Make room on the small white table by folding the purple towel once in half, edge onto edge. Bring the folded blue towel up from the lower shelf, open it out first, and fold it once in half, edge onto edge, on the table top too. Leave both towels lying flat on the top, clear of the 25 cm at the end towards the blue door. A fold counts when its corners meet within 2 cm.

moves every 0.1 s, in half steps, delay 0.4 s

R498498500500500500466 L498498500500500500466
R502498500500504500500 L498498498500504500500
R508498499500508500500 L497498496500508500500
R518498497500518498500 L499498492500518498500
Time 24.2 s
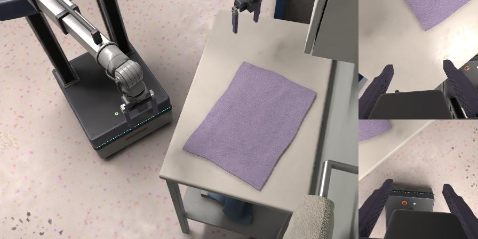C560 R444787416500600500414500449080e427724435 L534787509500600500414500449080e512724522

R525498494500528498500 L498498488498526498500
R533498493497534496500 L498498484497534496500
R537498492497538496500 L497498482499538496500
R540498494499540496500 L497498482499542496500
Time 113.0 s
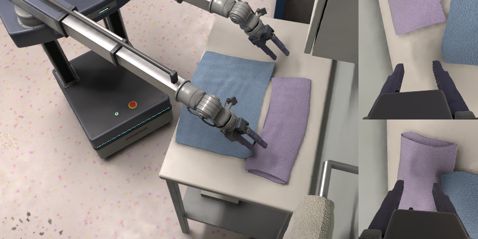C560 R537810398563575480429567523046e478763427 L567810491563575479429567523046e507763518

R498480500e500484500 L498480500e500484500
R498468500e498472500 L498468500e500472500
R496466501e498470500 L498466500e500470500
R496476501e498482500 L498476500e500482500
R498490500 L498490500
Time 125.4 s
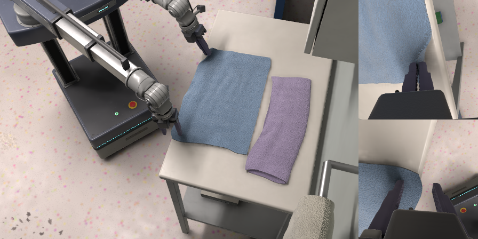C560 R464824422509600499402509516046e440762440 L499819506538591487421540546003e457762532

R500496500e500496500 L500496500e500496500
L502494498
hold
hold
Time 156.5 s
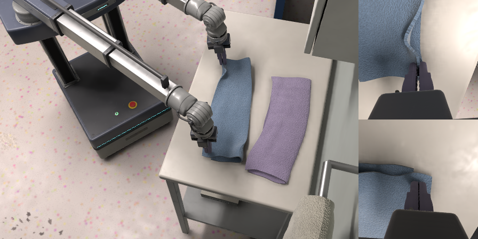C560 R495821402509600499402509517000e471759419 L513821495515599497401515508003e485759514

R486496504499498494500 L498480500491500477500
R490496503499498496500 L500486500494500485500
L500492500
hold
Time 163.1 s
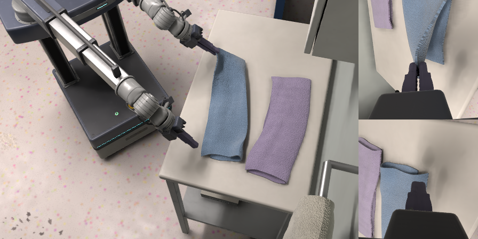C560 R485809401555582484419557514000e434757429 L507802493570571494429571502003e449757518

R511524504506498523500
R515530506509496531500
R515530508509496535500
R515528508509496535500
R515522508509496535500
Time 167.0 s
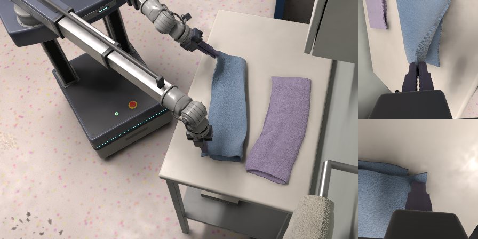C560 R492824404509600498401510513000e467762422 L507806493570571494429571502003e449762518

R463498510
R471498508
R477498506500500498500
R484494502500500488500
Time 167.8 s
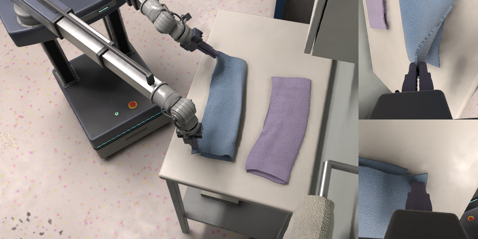C560 R483824407510599498401510513000e457762425 L507806493570571494429571502003e449762518

R496486501497500482534
hold
R498496500499500496500
hold
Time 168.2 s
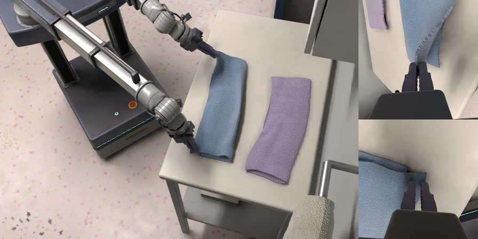C560 R481822407530595496405530512017e444762428 L507806493570571494429570502003e449762518

hold
hold
R500498498500502500490
R501500496502504502500
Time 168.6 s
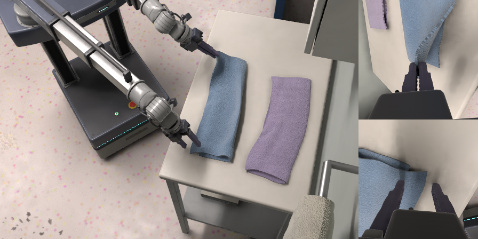C560 R481821407535594496407535512046e442762428 L507806493570571494429570502003e449762518

R503504493505508505500
R503506491506510511500
R501510496502508516500
R500510498501502518500
R498508502501500518500
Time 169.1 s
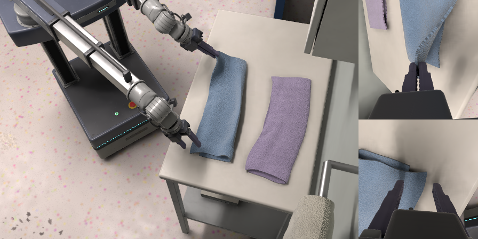C560 R481821406534594496407535514046e443762427 L507806493570571494429570502003e449762518

R500506500501500518500
R500504502502500514500
R500502500501500508500
hold
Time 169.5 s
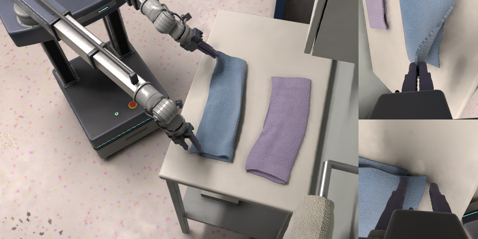C560 R482823405524597496405525518036e450762425 L507806493570571494429570502003e449762518

hold
hold
hold
R498500500 L498500500
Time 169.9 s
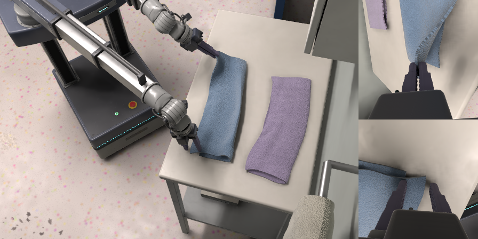C560 R482824405516599497403517519036e453762425 L507806493570571494429570502003e449762518

R498502500 L498502500
R498504500 L500504500
R500506500 L500504500
R500506500 L500506500
R500498500 L500498500
R500498500
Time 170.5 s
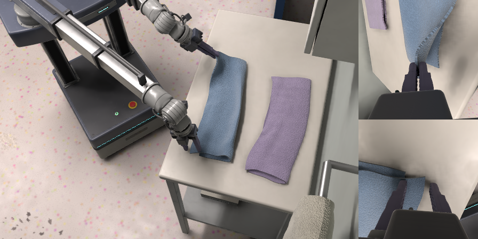C560 R482824405516599497403517519036e453763425 L507807493570571494429570502003e449763518

hold
L498498500
hold
R500498500500500500494
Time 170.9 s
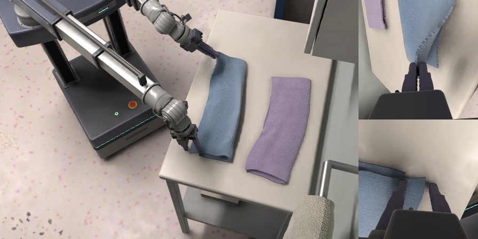C560 R482825406516599497403516519036e454763425 L507807493570571494429571502003e449763518

hold
R500498500500500498490
R502498500500500500500
R504498499500500502500
R504500499501500508500
R504502499502500512493
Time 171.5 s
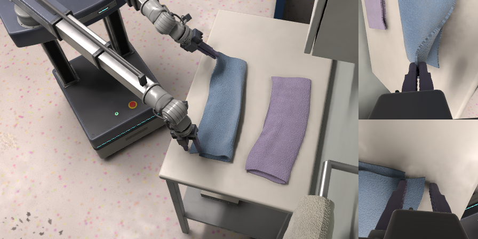C560 R482825405516599497403516519036e454763425 L507807493570571494429570502003e449763518

R504502499503500518500
R502502500506500523500
R504502499506500525495
R504502499506500525500
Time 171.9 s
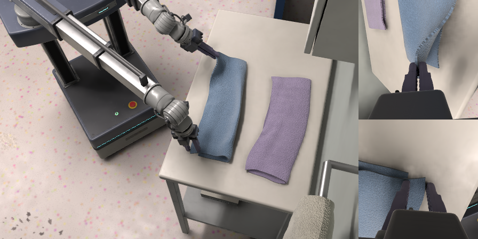C560 R482825405513599497403514519023e456763424 L507807493570571494429570502003e449763518

R504502499503500522490
R504502499504500516500
R500504500504500512505
hold
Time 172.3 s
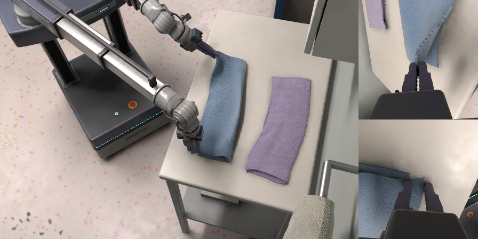C560 R483825405501600500402501519018e465763422 L507807493570571493429571502003e449763518

hold
R503504495500500500500
hold
R505504495
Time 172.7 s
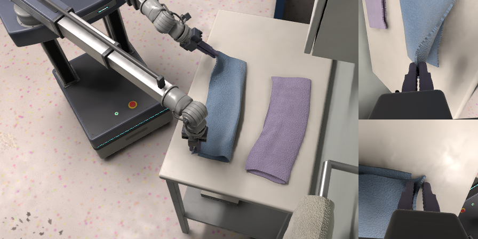C560 R483825405494600501402494519014e469763421 L507807494570571493429571502003e449763518

hold
hold
hold
R507504495503500504491
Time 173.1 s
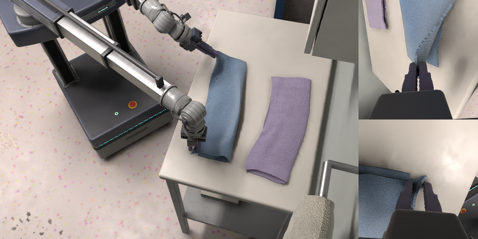C560 R483825405496600500402496519017e467763421 L506807494570571493429571502003e449763518

R507504495502500502491
R509504495500500500491
R511504494500500498500
R511504494499500496494
R511504494499500496494
R511504494499500496494
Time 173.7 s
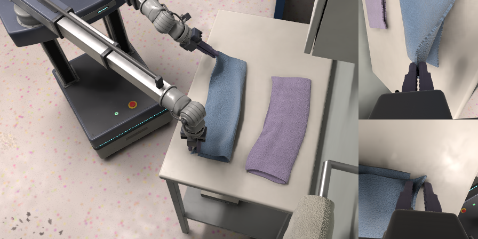C560 R483825405496600501402496519017e467763421 L507807494570571493429571502003e449763518

R509504495500500498495
hold
hold
hold
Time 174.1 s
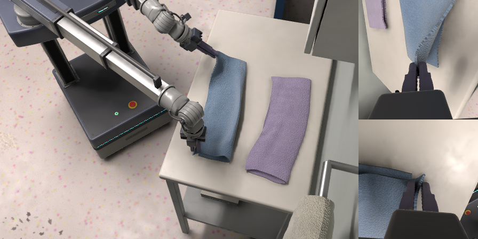C560 R484825405501600500402501519010e466763421 L507807494570571493429571502003e449763518

hold
R508498497 L503498495
R508488497e508484497 L503486495e500484500
R506474497e506472497 L502474498e500472500
R500466498e504468497 L500466500e500468500
R498474500e502478498 L498474502e500478500
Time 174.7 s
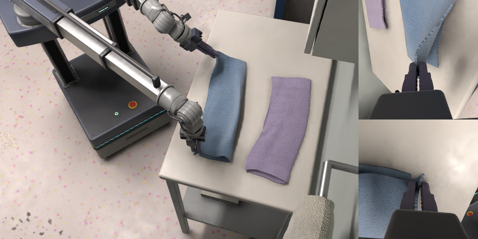C560 R484825405502600499402502519009e465763422 L507807494570571493429571502003e449763518

hold
hold
hold
R498496502500500500497
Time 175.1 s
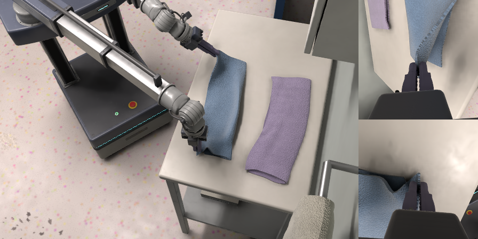C560 R486821404502600500402502519004e466758421 L507803493570571494429570502003e449758518

hold
hold
hold
hold
hold
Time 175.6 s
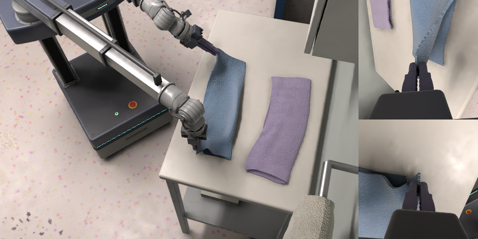C560 R485821404501600500402501519004e466758421 L507802493570571494429570502003e449758518

hold
R498496498499500494500 L496494501500500498500
R493496497496502488500 L494488499501498494500
R487494496492502477500 L491478497500498488500
R483490494491502469500 L490470498501498482500
R481482495488502461500 L488464498501498478500
R481474495488504459500 L488460498501496478500
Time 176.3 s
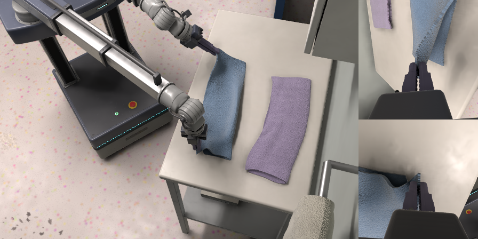C560 R485821404503600499402503519003e464758422 L507802493571571494429571502003e448758518

R481468495488504459500 L487458496501496478500
R481462493488502459500 L489456496501496478500
R481456493488502459500 L489456496501496478500
R481452493488504457500 L488456498500496476500
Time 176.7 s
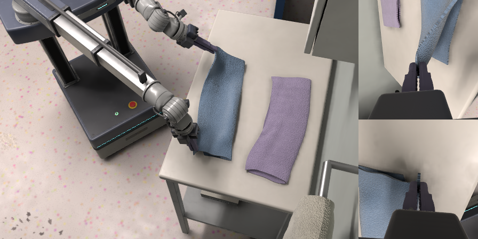C560 R483819403520598494404521520003e452758425 L505798493577563495437577502003e444758517

R481446493490504457500 L488454498502498475500
R483440492490502459500 L488454498503498477500
R481434493488502459500 L490452498501498478500
R483430492488502459500 L489452496501496478500
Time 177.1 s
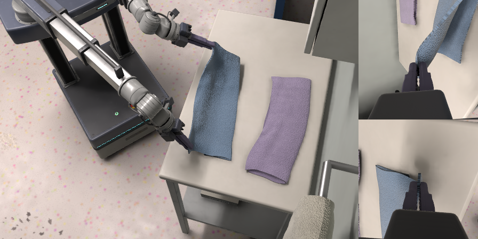C560 R479812402548586485416551519003e430758431 L503789492587550498450587500003e437758515

R481426493490502457500 L489450496500498476500
R483422492490502457500 L487450496500498476500
R481418493490502457500 L488450498500498476500
R481414493490502457500 L488450498500496476500
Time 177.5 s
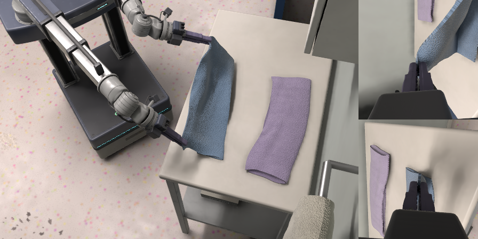C560 R475801400569569478433573516003e415758434 L501781491593536500464593501003e432758514

R483412492490502457500 L490450498501498478500
R483410492490500457500 L490450498501498478500
R483406494490500457500 L490448498500498476500
R483406492490500457500 L487448496500498476500
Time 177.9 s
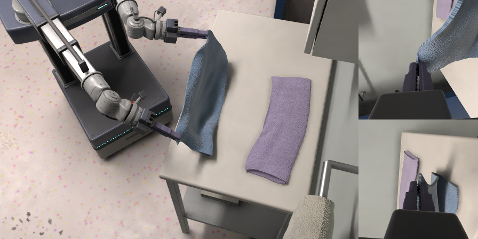C560 R472788399583549473453587511003e406758436 L499773490597524501476597500003e429758513

R483412494490502461500 L490452498501498478500
R485422494491502465500 L491458497501498482500
R489440496494500475500 L494470499500498486500
R493460497495500482500 L496480499
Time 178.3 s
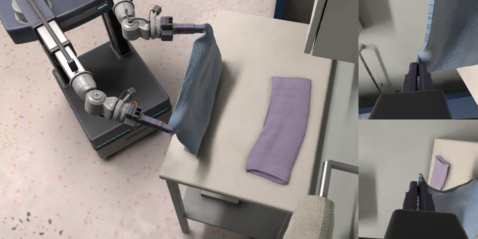C560 R468770397594519470481598505003e396758437 L496762489600507503493600500003e426758511

R498478498 L498488500499500494500
R498490500499500496500
hold
hold
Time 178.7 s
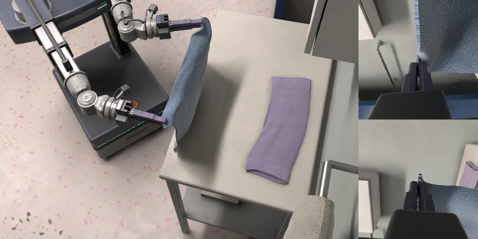C560 R466758396595500469500600500003e394758437 L495756489600497504503600500003e425758510

hold
hold
hold
hold
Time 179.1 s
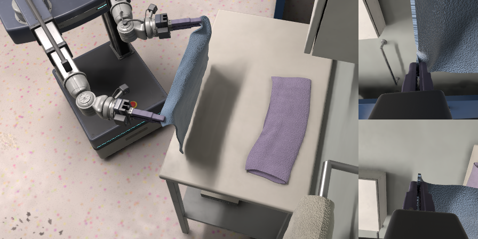C560 R465755396595496469504600499003e393758437 L495755489600495503505600500003e425758510

hold
hold
hold
hold
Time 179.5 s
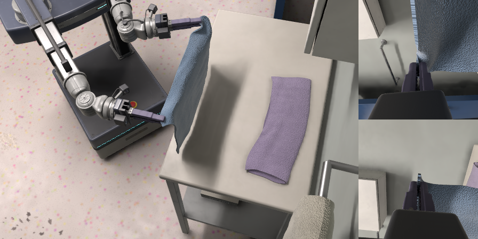C560 R465755396595496469504600499003e393758437 L495755489600495503505600500003e425758510

R502498500 L502500502500500500500
R518504495500500502500 L518506497501506504500
R535514491503500506500 L535516491501512508500
R558530483504500514500 L558530483500520514500
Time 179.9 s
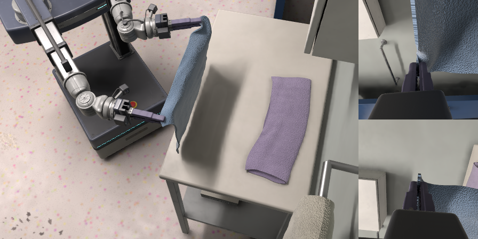C560 R466755396595496469504600499003e393758437 L495755489600495504505600500003e425758510

R571544477507500519500 L574544479501524520500
R577556476508500525500 L580556478504524526500
R575562477508500527500 L578566478504522530500
R570568479509500531500 L571572477507518533500
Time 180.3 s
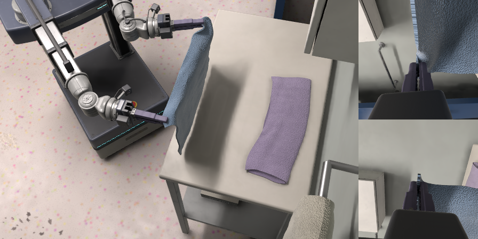C560 R470757395595499469501600500003e399758435 L499757487600499498501600500003e429758513

R565574478511500533500 L568574480507516535500
R564580480512500537500 L564576480507516535500
R560578481512500537500 L560576481508514537500
R552572484511500535500 L552572484509512535500
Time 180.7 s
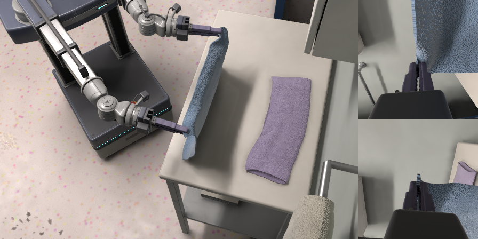C560 R485768390594516470485599505003e413758429 L514768483597516484484599503003e443758515

R540562486511502531500 L542562486509510531500
R527546490508500523500 L529544492506506523500
R516528496504500516500 L518526495504504514500
R506512499 L506512499
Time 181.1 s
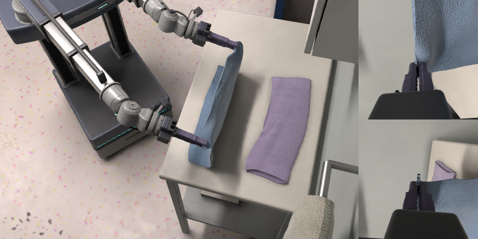C560 R497783386588540472462592512003e428758423 L526782479589539476462592511003e458758514

L500504500500500502500
R498498500
L498498500500500502500
hold
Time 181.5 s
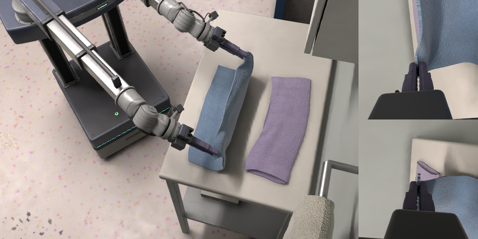C560 R502791384581552474450585516003e435758420 L532790477582552474451586516003e465758513

hold
hold
hold
hold
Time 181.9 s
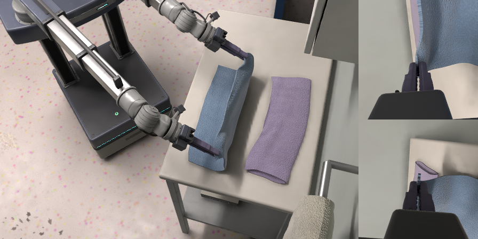C560 R503791385581553474450585517003e436758420 L532791477581553474450585516003e465758513

L498498502
hold
hold
hold
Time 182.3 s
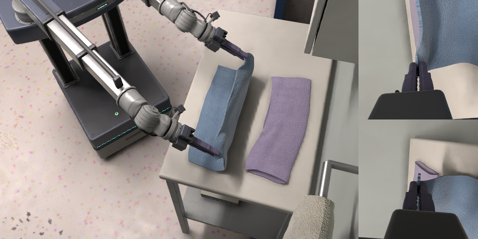C560 R502791384581553474449585517003e436758420 L532791477581553474450585516003e465758513

R498500500 L500500502
R498508500e500510500 L500508502e500510498
R498522500e500524500 L500522500e500524498
R500530500e500532500 L498530500e500532498
R500524500e500526500 L498524500e500526498
hold
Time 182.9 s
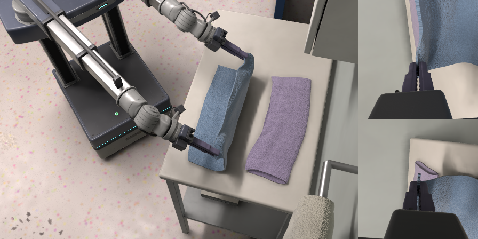C560 R502791384581553474449585517003e436758420 L532791477581553474450585516003e465758513

hold
hold
hold
hold
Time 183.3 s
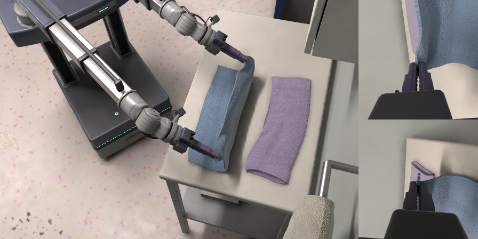C560 R503796384581553474450585517003e436763420 L532796477581553474450585516003e465763513

hold
hold
hold
hold
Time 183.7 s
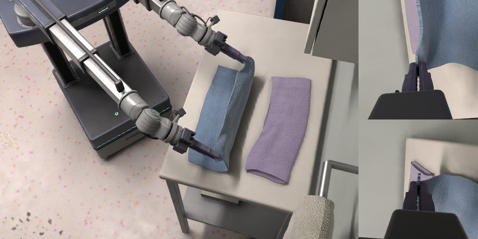C560 R503796384581553474450585517003e436763420 L532796477581553474450585516003e465763513

R490498514500500502500 L492498513
R480500527 L482500527500500502500
R459508551501500506500 L461508550503500506500
R445518565503500510500 L445518565503498510500
R432530559505500518500 L432530559507498517500
R431538541507500521500 L431538541507500521500
R446536518507500521500 L446536520507500521500
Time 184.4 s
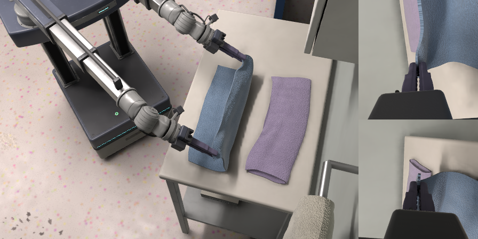C560 R500797388580554474449584517003e434763422 L530796480580554474449584516003e464763515

R467526507504500516500 L467526509504500516500
R484512502 L484512502
hold
L498500500
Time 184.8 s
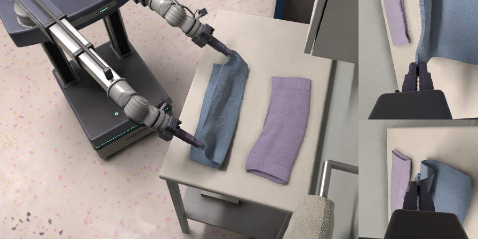C560 R487803398573564476439576520003e425763432 L517803490573564477439577520003e455763524

hold
hold
hold
hold
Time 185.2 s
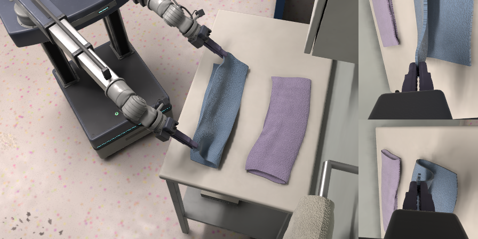C560 R485805398570567477436574520003e425763432 L515805491571567477436574520003e454763524

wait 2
R508492497499500496500 L504496499500500498500
R519482495499500490500 L510490499499500496500
R537466490495500482500 L519484495499500492500
R553456486492500477500 L527478492496500488500
R566454480492500477500 L533476489496500488500
R574460479493500481500 L535478489496500488500
R578472478496500486500 L535480489497500490500
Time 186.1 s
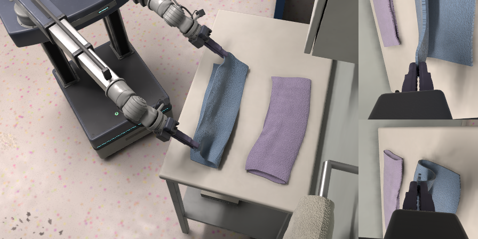C560 R488803397573564476439577520003e426763431 L516804490572566477438575520003e455763524

R576482481497500492500 L533482489497500490500
R572488481499500494500 L529484490499500492500
R562492483 L525488492499500494500
R545494489 L517492493
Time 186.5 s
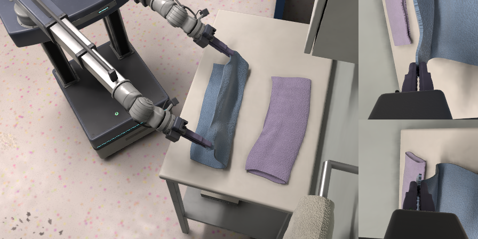C560 R498796394580553474449584516003e432763429 L521800488576560476443580519003e458763523

R527496494 L510494497
R512496498 L504496497500500498500
L500496500
hold
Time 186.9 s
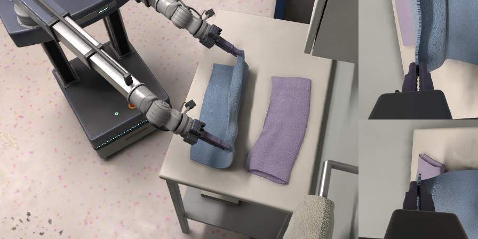C560 R514794390582550474452587516003e446763424 L528798486579556475447583518003e462763521

hold
hold
hold
R496496499500500498500
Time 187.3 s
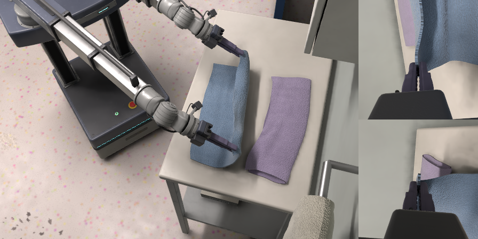C560 R517794389582550473453587516003e447763424 L529798486579556475447583518003e463763520

hold
hold
hold
hold
